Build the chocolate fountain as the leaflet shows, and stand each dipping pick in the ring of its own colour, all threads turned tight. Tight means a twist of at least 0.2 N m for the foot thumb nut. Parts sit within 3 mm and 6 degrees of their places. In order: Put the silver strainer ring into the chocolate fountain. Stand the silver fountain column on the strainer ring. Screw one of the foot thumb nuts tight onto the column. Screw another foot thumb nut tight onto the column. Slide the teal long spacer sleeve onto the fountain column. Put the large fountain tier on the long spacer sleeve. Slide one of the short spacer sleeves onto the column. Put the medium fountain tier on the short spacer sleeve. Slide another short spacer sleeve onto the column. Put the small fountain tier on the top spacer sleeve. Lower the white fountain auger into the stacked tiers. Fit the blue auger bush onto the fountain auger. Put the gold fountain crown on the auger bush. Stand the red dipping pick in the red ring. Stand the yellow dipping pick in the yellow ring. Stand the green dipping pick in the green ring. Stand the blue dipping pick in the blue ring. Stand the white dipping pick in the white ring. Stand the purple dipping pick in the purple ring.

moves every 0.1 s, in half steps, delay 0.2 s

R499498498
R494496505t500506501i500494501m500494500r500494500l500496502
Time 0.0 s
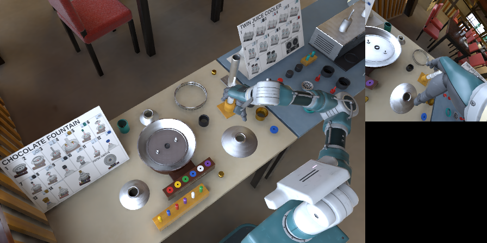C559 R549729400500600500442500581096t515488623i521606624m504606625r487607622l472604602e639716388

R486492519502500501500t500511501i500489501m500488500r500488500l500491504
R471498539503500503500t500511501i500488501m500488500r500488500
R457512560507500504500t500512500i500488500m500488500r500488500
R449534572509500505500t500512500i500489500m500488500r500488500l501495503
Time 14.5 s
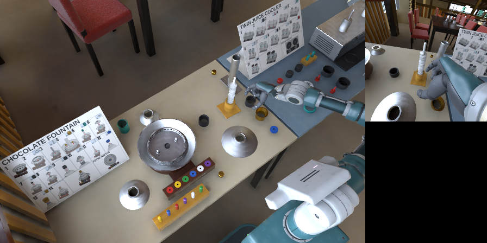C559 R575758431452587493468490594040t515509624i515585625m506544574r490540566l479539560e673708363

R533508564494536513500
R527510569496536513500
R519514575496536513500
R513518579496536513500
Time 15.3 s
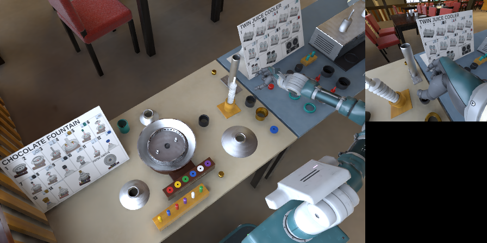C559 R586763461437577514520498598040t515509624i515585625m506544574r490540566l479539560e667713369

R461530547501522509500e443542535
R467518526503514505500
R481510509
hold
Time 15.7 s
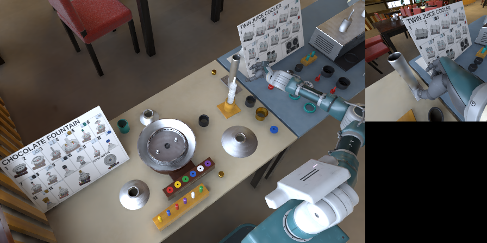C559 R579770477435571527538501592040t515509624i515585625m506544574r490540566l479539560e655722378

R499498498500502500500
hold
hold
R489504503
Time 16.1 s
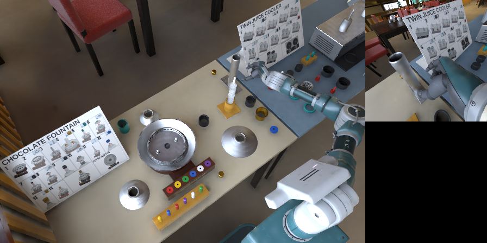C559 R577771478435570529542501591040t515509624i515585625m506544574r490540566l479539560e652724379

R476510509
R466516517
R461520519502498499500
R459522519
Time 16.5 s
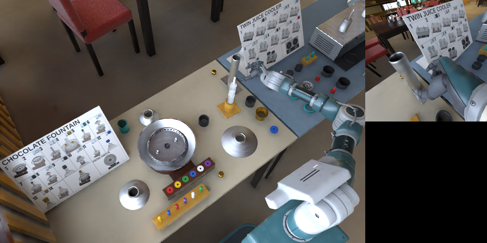C559 R575772479435570529542501591040t515509624i515585625m506544574r490540566l479539560e650725380

R462522516t500503500i500497500
R467518513t500508500i500491500
R472514510t500512500i500488500
R484506504t500511500i500488500
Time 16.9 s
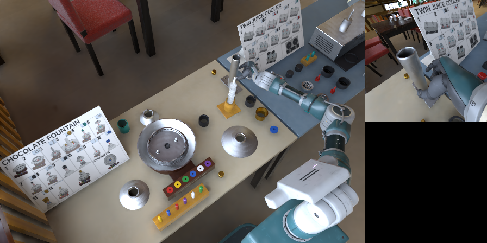C559 R567777484435571529541500591039t515509624i515584625m506544574r490540566l479539560e641729384

R494500498t500510500i500488500
Rt500509500i500488500
Rt501505499i501493499
R499500498t502520494i503479493m501500497r500500498l500500498
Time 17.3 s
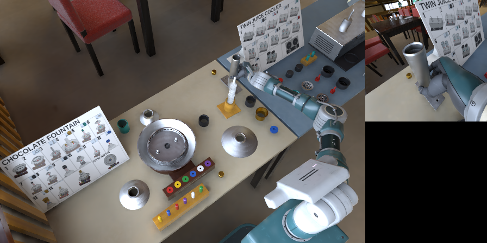C559 R563779485435571529541500591022t515520625i515572626m506543574r490540566l479539560e637731385

Rt503533487i505467485r500500497
Rt503537486i505464484m500500497l500500497
Rt504539485i505462483m500500497r500500497l501500497
Rm500500497r500500497
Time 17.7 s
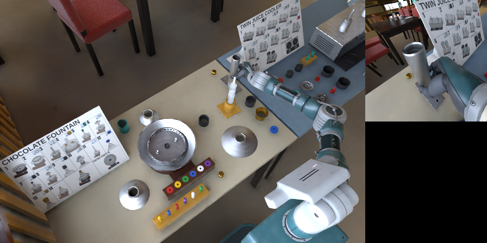C559 R563779486435571529541500591020t515522624i517569625m507544572r490540564l479539558e637731385

Rm500500497l501501498
R501488496m500500497r500500497l500500498
R501472496
R493446496500498500500m500500497r500501497l500500498
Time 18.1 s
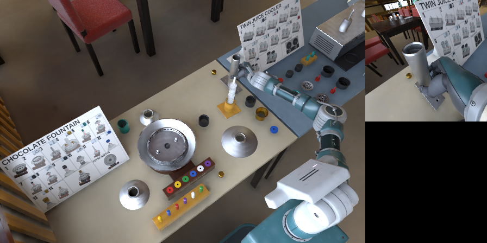C559 R563779486435571529541500591019t515522624i516569625m506544568r490540561l479540555e637731385

R479420494500492500500
R458410485502484501500m500500497l500501498e494466513
R436414476502476501500t507539485m500501498r499501498e485466514
R417426464500472500500e474472517
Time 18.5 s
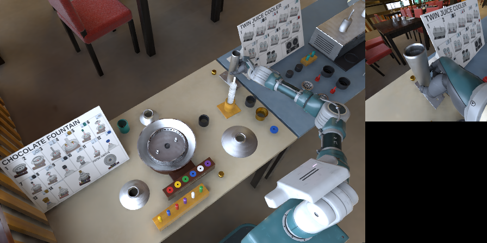C559 R561768485434571526537500593019t513522624i516569625m506544565r490541558l479540553e638728386

R408438457500468500500
R406446451500466500500m500501499r500502499l500501499
R408452447499464502500
R409456441499462502500
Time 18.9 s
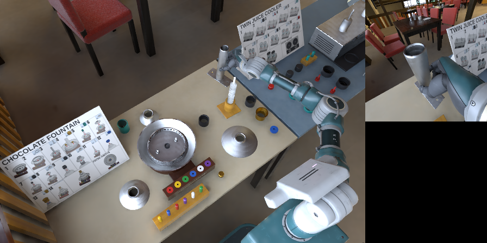C559 R543755478430571513518500598020t514522624i516569625m506545563r490542556l478541551e634722389

R412462438500460500500
R415466435502460501500
R420470432502460501500e462496509
R423474429500460500500e460494509
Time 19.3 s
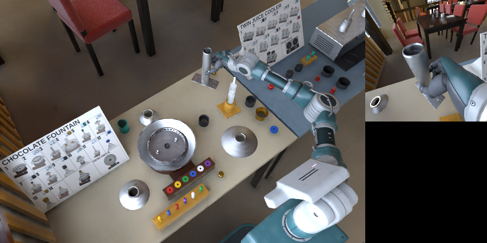C559 R523746464430571491487500599020t514522624i516569625m506545562r490543556l478542551e625721391

R427474425500460500500
R430478422500460500500
R433480417500460500500
R436482414500460500500
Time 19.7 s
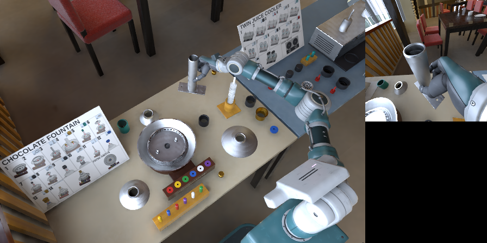C559 R509742451434571474463499593020t514522624i516569625m506545562r490543556l478542551e619720393

R438484410500460500500
R441488405499460502500e456506501
R443492399499460502500e456508499
R448496396500462500500e459508498
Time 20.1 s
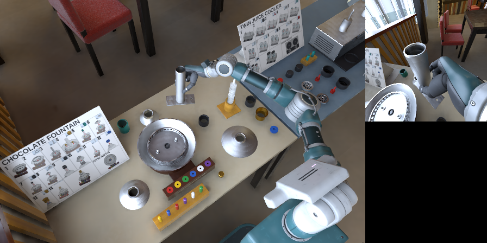C559 R496739433444571457438499579020t514522624i516569625m506545562r490543556l478542551e610722393

R452502391500464500500e459514496
R459508389500466500500t508539485i506463484e464516495
R467518390500468500500e468518495
R475530398500472500500
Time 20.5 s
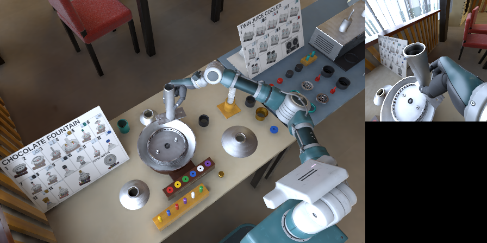C559 R486740411457571443420499559020t514522624i516569625m506545562r490543556l478542551e602723393

R483546411500476500500
R490552436500482500500t503539485
R494546465500488500500
R498528487500494500500
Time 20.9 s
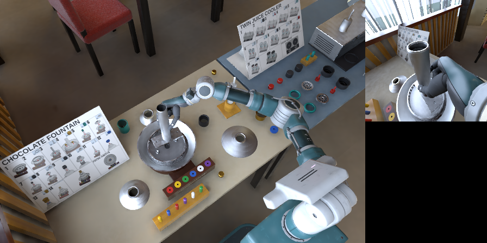C559 R481748391469571437410499543020t518522624i514569625m506545562r490543556l478542551e598728392

R499512496
Rt502539485
hold
hold
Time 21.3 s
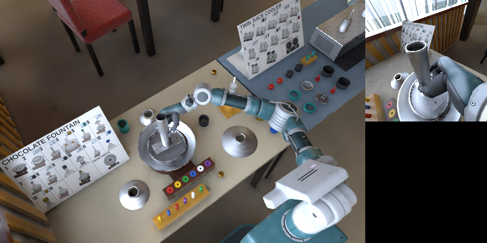C559 R481753389472571435408499539020t518522624i514569625m506545562r490543556l478542551e597732390

R501498498500498500500
hold
R501498496501496502500
R501498496
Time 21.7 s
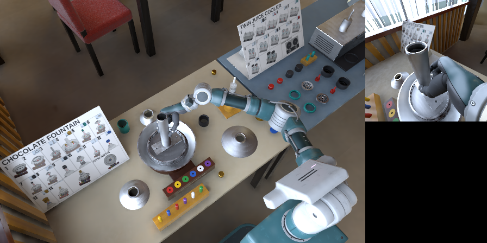C559 R481753389472571435408499539020t516522624i514569625m506545562r490543556l478542551e596732390

R501500496502496501500
R501498498502496501500
R499498498503496503500
Rt503539485i507462483
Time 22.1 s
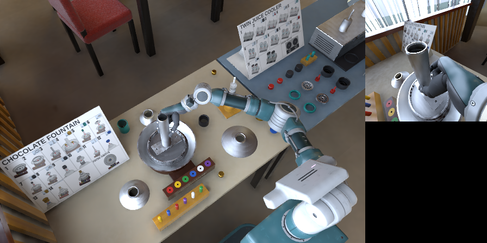C559 R481754388473571435407498536020t516522624i514569625m506545562r490543556l478542551e596733390

R501498496502498501500
R501498496502496501500
R501498498501496502500
R501498498501496502500
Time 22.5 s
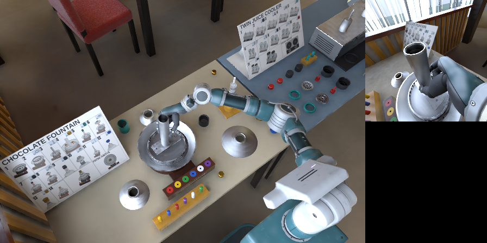C559 R481754388473572435406496534020t514522624i515569625m506545562r490543556l478542551e596733390

hold
hold
hold
R499498498501502498500
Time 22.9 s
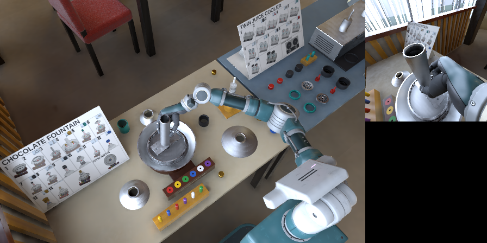C559 R481754388474572435405495532020t513522624i516569625m506545562r490543556l478542551e595734390

R499498498501506496500
R499498496499506496500
R501498496499506496500
R501500496499506496500
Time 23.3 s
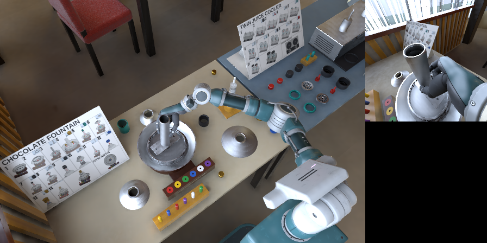C559 R481754388474572436406497535020t513522624i516570625m506545562r490543556l478542551e596733390

R501498496499506496500t507538485
R499498496499506496500
R499498498499506496500
R499498498499506496500
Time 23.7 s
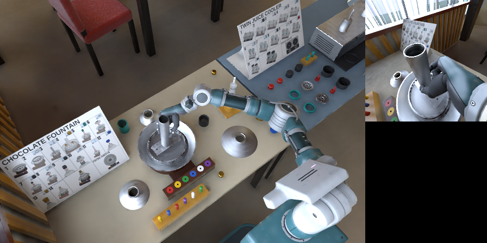C559 R481755388473572436408499538020t513522624i516569625m506545562r490543556l478542551e596733390

R501498496499504498500
R501498496499502498500
hold
hold
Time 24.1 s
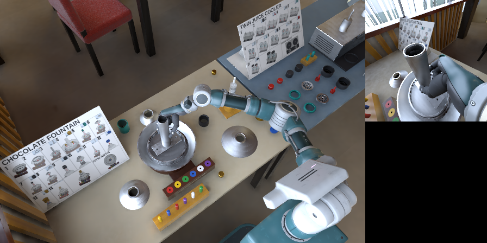C559 R481755388473572437409502541020t513522624i516569625m506545562r490543556l478542551e597732390

Rt508538485
hold
R499494498502500501500
R499492498
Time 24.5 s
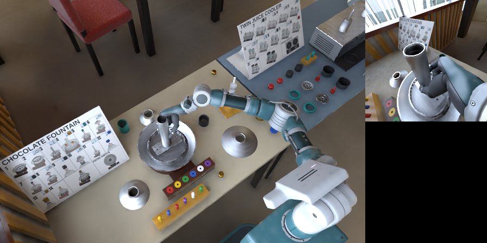C559 R481755388473572436409503542020t515522624i516569625m506545562r490543556l478542551e597732390

R499496498502500501500
R501502496
R501506496
R501508498
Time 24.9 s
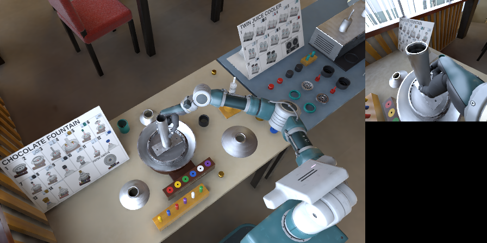C559 R481755388473573437409502542020t516522624i515569625m506545562r490543556l478542551e596732390

R501510498
R501496498t503539485
hold
hold
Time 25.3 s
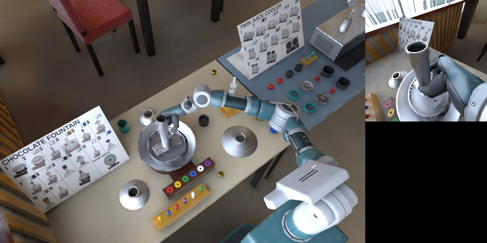C559 R481756388472573437409501542020t517522624i516569625m506545562r490543556l478542551e597732390

R499498496
hold
hold
R499502498500494500500
R499506498500488500500
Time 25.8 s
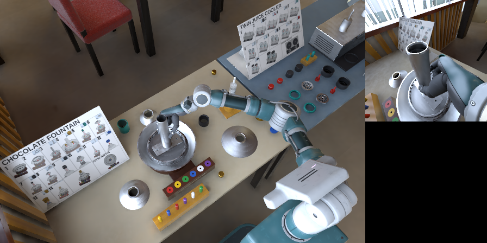C559 R481755388473573437409502542020t516522624i516569625m506545562r490543556l478542551e596732390

R499506498500490500500
hold
R501504496500506500500
R501504496501514498500
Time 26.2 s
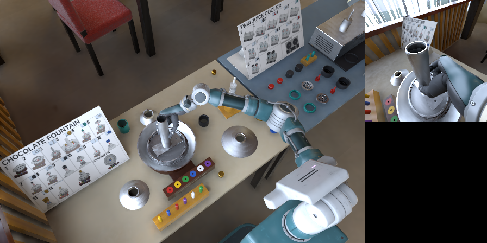C559 R481755388476573436407502537020t517522624i516569625m506545562r490543556l478542551e595733390

R503504497501518498500
R501504496501516498500
R501504496500510500500
Rt503538485
